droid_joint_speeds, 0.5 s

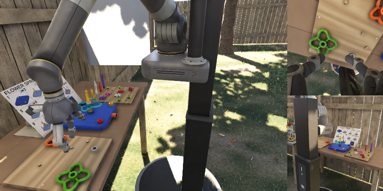R joints -80 49 -29 104 25 44 84, 352 452 145, 0 -1 -100, 42 -91 1, 51, tips 0 -38 175, 30 125 157, 0 36 178, -30 125 157. Torso joints 917. Base. Camera -104 833 559, 32 -84 -43, -94 -33 -5

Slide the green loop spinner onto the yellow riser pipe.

[-0.02, 0.37, 0.13, -0.29, 0.15, -0.12, 0.13, 0.67, 0.000, 0.000, 0.000, 0.000, 0.000, 0.000, 0.000, 0.000, 0.000, 0.000, 0.000, 0.000, 0.000, 0.000, 0.000, 0.000]
